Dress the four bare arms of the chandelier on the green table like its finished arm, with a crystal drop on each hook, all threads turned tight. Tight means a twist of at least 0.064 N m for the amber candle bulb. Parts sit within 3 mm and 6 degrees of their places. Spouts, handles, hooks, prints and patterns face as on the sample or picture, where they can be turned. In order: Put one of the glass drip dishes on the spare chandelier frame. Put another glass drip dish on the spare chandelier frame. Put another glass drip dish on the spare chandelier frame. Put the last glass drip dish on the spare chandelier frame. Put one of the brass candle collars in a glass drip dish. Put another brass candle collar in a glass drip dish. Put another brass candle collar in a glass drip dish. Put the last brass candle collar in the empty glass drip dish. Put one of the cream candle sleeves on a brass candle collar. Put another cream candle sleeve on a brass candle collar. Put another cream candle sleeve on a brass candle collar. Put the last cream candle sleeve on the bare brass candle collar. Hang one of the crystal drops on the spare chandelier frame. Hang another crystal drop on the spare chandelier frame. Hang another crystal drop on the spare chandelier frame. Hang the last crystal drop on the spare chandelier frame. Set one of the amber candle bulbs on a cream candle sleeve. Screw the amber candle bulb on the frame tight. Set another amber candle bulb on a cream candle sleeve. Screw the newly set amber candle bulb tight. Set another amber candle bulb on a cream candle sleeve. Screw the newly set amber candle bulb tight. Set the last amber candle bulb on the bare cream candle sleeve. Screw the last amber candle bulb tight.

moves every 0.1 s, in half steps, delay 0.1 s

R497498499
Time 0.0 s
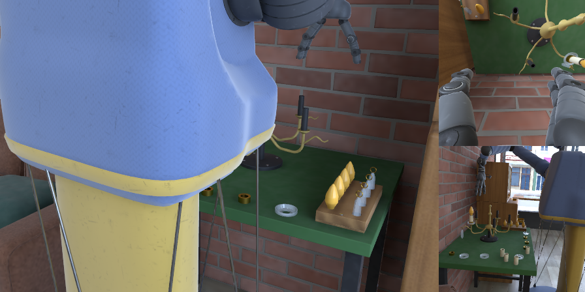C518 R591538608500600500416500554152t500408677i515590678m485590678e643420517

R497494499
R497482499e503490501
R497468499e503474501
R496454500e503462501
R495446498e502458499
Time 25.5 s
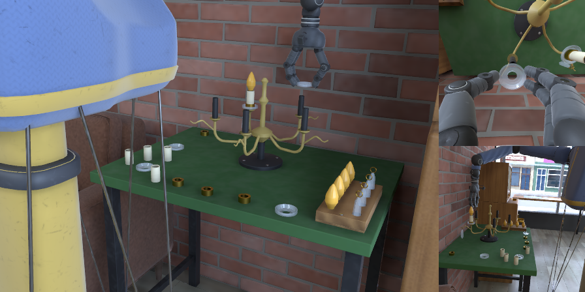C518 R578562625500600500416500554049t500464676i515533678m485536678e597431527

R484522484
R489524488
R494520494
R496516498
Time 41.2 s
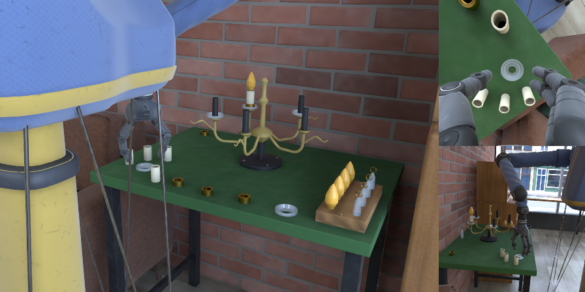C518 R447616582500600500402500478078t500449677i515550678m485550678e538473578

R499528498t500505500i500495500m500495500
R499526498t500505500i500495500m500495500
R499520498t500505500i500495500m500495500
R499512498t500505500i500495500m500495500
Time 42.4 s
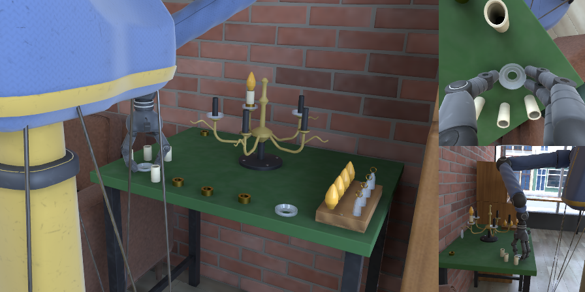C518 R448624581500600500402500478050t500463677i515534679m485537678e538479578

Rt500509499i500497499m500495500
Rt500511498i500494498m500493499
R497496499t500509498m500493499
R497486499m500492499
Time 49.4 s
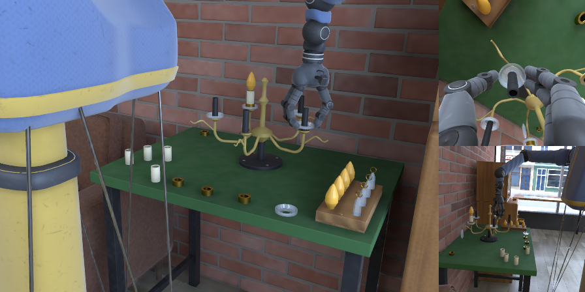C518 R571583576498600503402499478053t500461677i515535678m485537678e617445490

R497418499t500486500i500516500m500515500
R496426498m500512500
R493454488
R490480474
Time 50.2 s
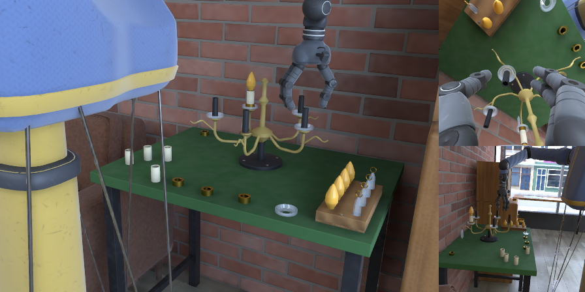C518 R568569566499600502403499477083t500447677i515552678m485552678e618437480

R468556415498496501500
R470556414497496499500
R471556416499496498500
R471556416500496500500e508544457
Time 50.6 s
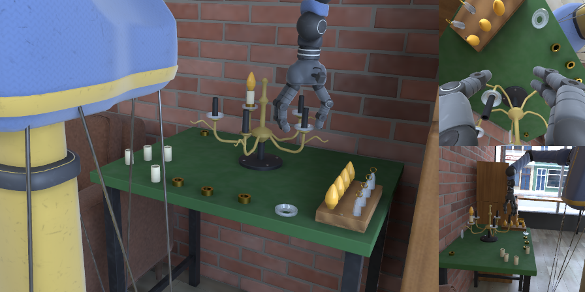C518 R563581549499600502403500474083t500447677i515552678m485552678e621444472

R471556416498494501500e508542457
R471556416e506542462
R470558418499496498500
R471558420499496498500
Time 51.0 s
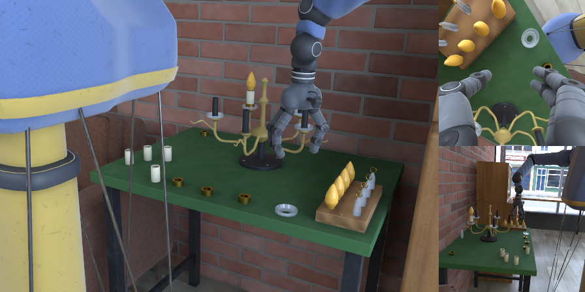C518 R557593531499600501404500471083t500447677i515552678m485552678e622452464

R473556423500494500500
R477552430
R480546445500496500500e500544456
R486538462e498548460
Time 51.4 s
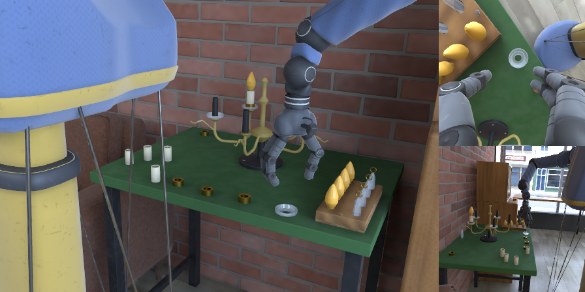C518 R552606515500600501405500468083t500447677i515552678m485552678e623462456

R492528482e496542465
R496518493e496532472
R497506499500498500500e497514483
R496504498e497508490
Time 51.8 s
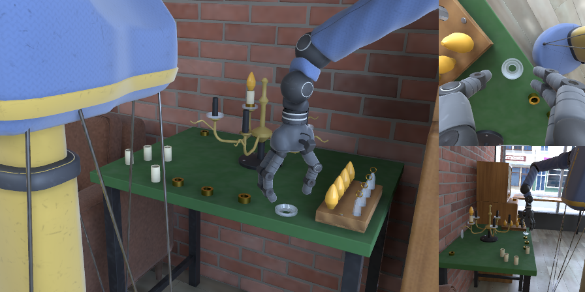C518 R550612510500600501406500466083t500447677i515552678m485552678e623470451

Re499500489
hold
R498500501t500504499i500496499m500496500
R498510501t500505500i500495500m500495500e496522484
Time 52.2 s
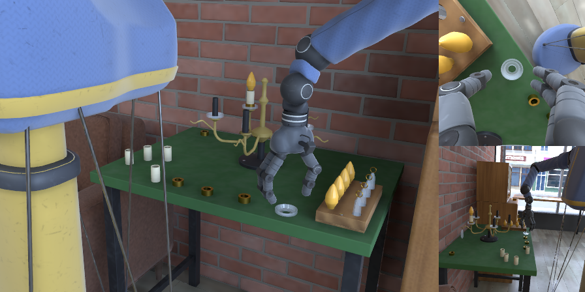C518 R550613510500600500406500465083t500447677i515552678m485552678e623471451

R498520501t500505500i500495500m500495500e493538476
R499528498t500505500i500495500m500495500e494536481
R499528498500500500500t500505500i500495500m500495500
R499528498t500505500i500495500m500495500
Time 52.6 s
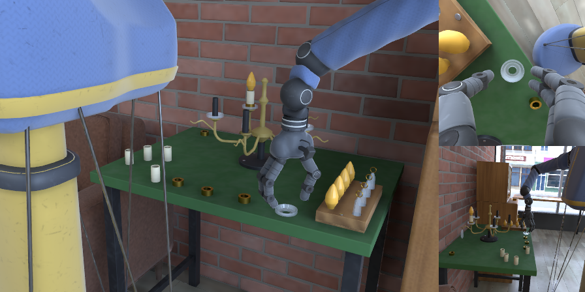C518 R550617510500600500406500465072t500452677i515547678m485547678e622477449

R497522499t500505500i500495500m500495500
R497516499t500505500i500495500m500495500
R498510501t500505500i500495500m500495500
R498504501t500505500i500495500m500495500
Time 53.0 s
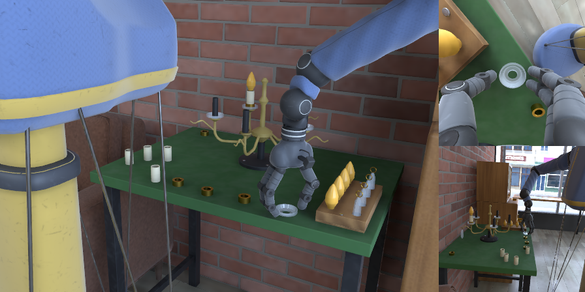C518 R551623510500600500406500465061t500458677i515541678m485541678e622480450

Rt500505500i500495500m500495500
Rt500505500i500495500m500495500
Rt500501500i500495500m500499500
Ri500495500
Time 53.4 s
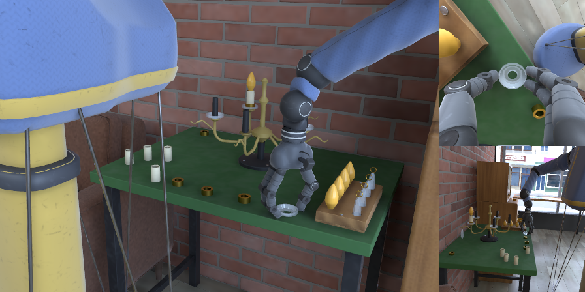C518 R551624510500600500406500466052t500462677i515536678m485537678e622480450

Rt500504499i500498499m500498499
Rt500507498i500497499m500495499
Rt500510498i500495499m500493499
hold
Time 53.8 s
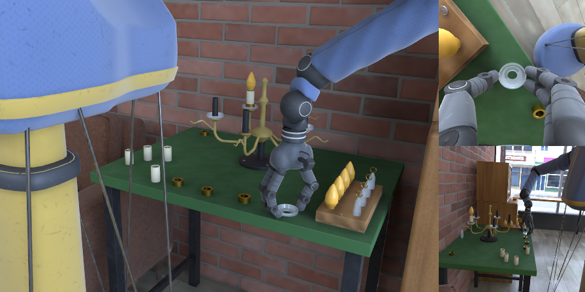C518 R551624510500600500406500466050t500463676i515535678m485536678e622481450

Ri500494499
R497496499
R497486499
R496470500
R495444503
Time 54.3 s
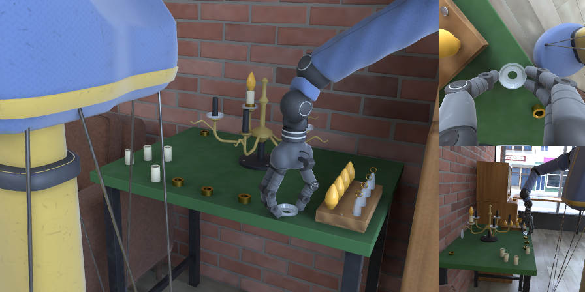C518 R551623510500600500406500465049t500464677i515535678m485536678e622480450

R493422508e505456493
R486408524
R479404544
R472406557
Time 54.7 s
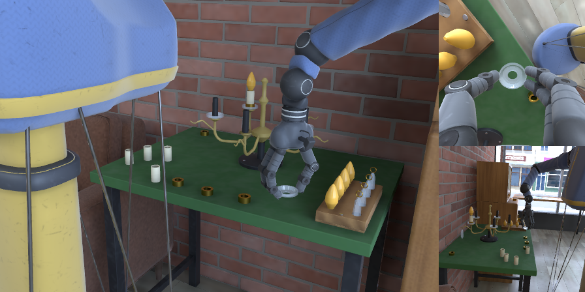C518 R550608512500600501406500465049t500464677i515535678m485536678e623472450

R470410565e498450574
R468412569
R464416571
R463420574
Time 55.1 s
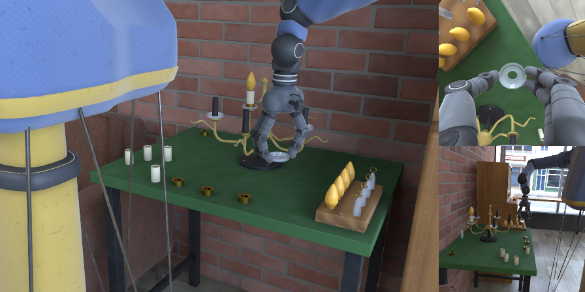C518 R544590525500600501406500466049t500464677i515535678m485536678e623462465

R463424576e482448586
R463428581e477444589
R460434584e473446586
R458442588e466430590
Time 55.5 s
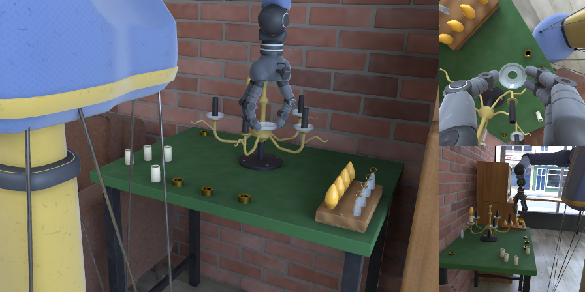C518 R537574541500600500406500466049t500464677i515535678m485536678e619451485

R457450591e458432593
R460456587500500500500e462452579
R463468576e469478563
R471482562e476492548
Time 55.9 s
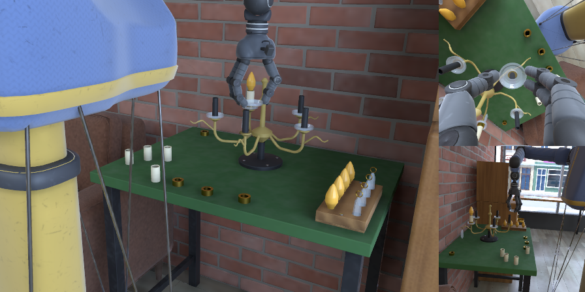C518 R528563560500600500406500466049t500464677i515535678m485536678e610437505

R478494547
R486508524
R493514508
hold
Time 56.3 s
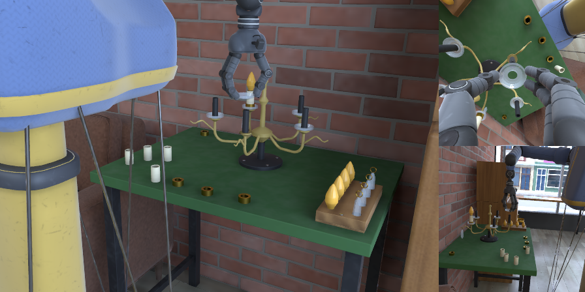C518 R524562571500600499406500466049t500464677i515535678m485536678e606436514

hold
hold
R500504491
R502510483
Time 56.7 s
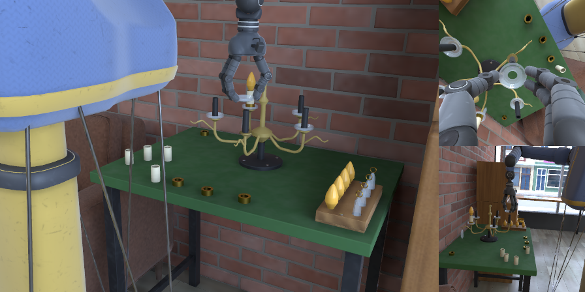C518 R524563571500600500406500466049t500464677i515535678m485536678e606438515

R504516479
R505520484
R501522490
R496522498
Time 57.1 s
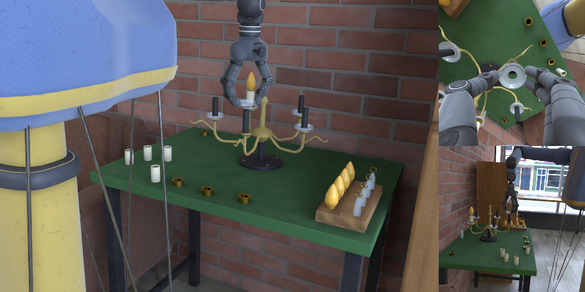C518 R525567567500600500406500466049t500464677i515535678m485536678e607441512

R496526500
R496534500e498526505
R497544499e500530504
R499552498
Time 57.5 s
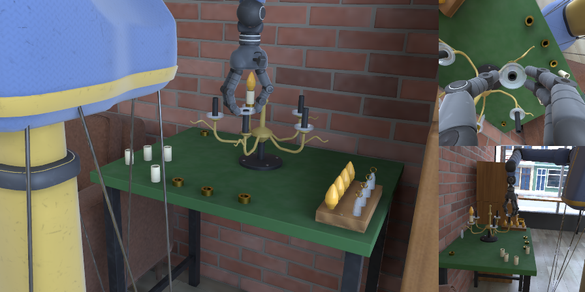C518 R525573567500600500406500466049t500464677i515535678m485536678e607445514

R499550498
R497542499
R496526498
R496514498
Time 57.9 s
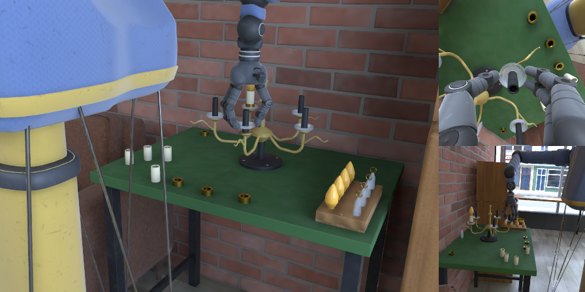C518 R526584567500600500406500466049t500464677i515535678m485536678e607453515

R497504499
hold
hold
Rt500504500i500497500m500496500
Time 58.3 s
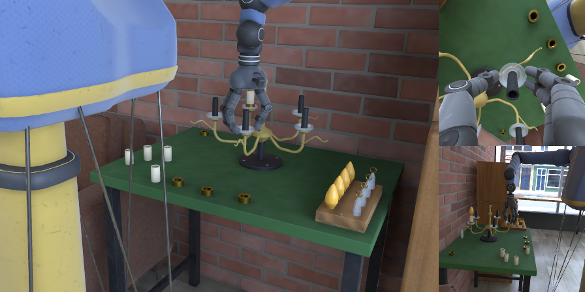C518 R525586567500600500406500466049t500464677i515535678m485536678e607454515

Rt500490504i500511503m500506502
Rt500467506i500532505m500528505
Rt500451501i500543502m500542503
Rt500459497i500543497m500541498
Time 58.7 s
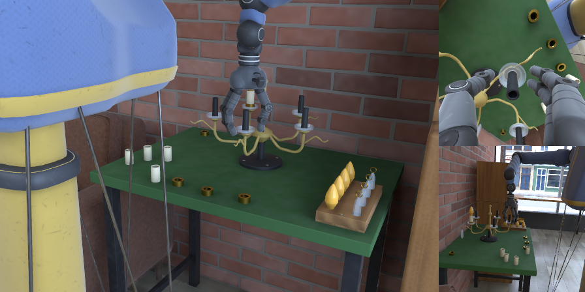C518 R525586567500600500406500466088t500443683i515554683m485552683e607454515

Rt500475494
Rt500489496i500515496m500516496
Rt500496498
Rt500498499
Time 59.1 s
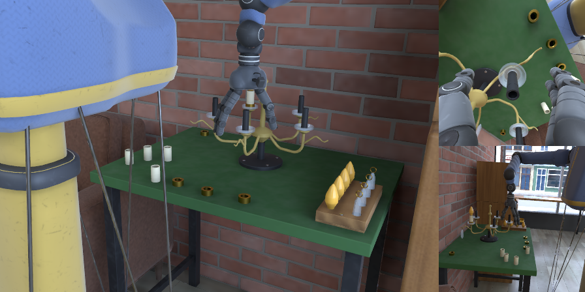C518 R525586567500600500406500466152t500410677i515589679m485588679e607454515

R497490499t500507500i500492500m500491500
R497478499t500512500i500488500m500488500
R497458499t500512499i500489499m500490499e502468492
R497432499t500509499i500490499m500491499
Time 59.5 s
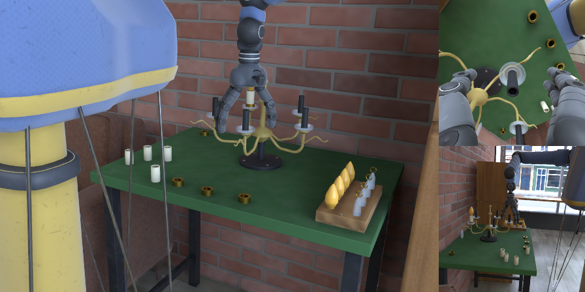C518 R525583567500600500406500466139t500419677i515580679m485580679e607453515

R497418499t500506500i500489500m500490500
R497420499t500505500i500488500m500489500
R489438501t500506500i500488500m500489500
R477466508499498498500t500507500i500488500m500489500
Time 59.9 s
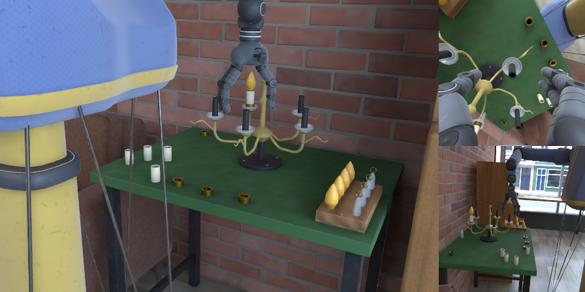C518 R526568567500600500406500466118t500427677i515567678m485568678e608442512

R458498515499496498500t500508500i500488500m500489500e478498542
R442528519500494500500t500508500i500488500m500489500e469518559
R428550522500492500500t500508500i500488500m500489500
R419564523500490500500t500509500i500488494m500488498
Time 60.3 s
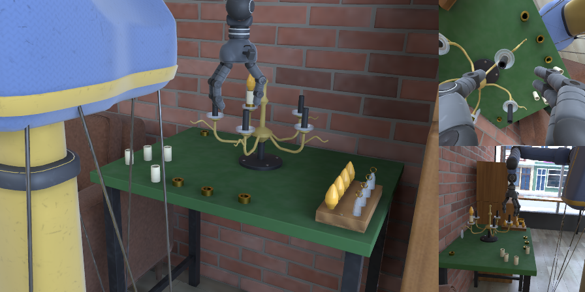C518 R516570570501600500407501463095t500436677i515553678m485555678e603441521

R414570514500490500500t500509500i500488489m500488492
R414574503500490500500t500509500i500488483m500488487
R418576489501490502500t500509500i500496493m500490485e454566561
R422576473503490501500t500511493i500497493m500496493
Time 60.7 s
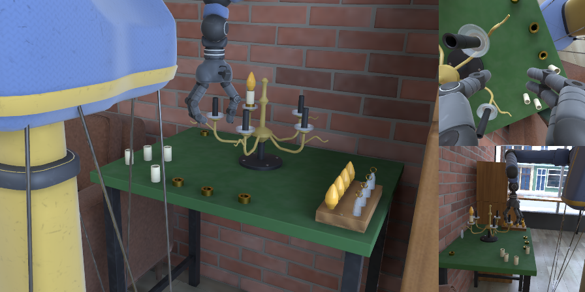C518 R499585573501600499410500456068t500447677i515536664m485539668e592454539

R428574458503490501500t500512488m500498494
R434572445500490500500t500512484m500499497
R442572438500490500500t500508493i500498498m500498497
R445568439501490502500t500502503i500497499m500497499
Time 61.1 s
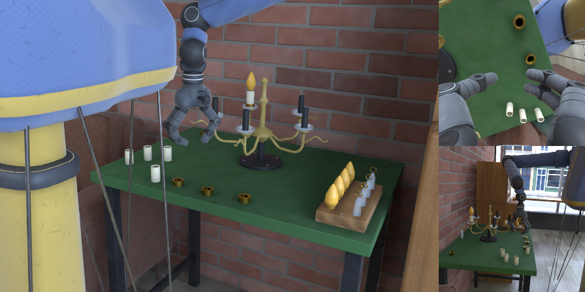C518 R485601563501600499414500449050t500462663i515535660m485535660e582469549

R453562446501490502500t500498503i500501500m500501500e471562514
R466552460500492500500t500500494i500501500m500501500e478550510
R477542476500494500500t500501493
R489530488500496500500
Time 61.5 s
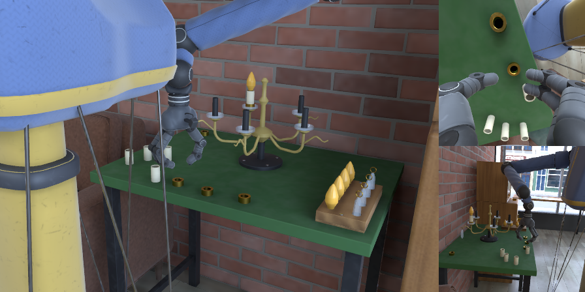C518 R476614553500600500417500444049t500463662i515534660m485534660e574483554

R497516495
Rt500500499
hold
hold
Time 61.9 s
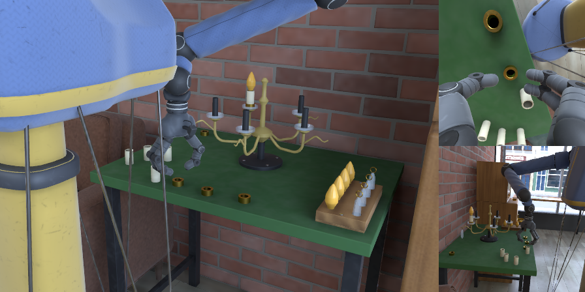C518 R476618552500600500418500443048t500464659i515534660m485535660e573487554

R499512503t500505500i500495500m500495500
R499528503
R498536501t500504500m500495500
R498532501t500506500i500495500m500495500
